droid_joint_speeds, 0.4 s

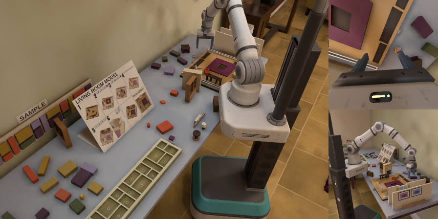R joints 74 52 81 0 47 18, 236 -607 88, 0 1 -100, 100 -3 0, 84. Torso joints 572. Base. Camera 382 1147 1102, 5 -73 -68, -100 -8 1

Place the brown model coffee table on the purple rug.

[-0.22, 0.58, -1.14, -0.02, 0.56, -0.13, 0.24, 0.000, 0.000, 0.000, 0.000]
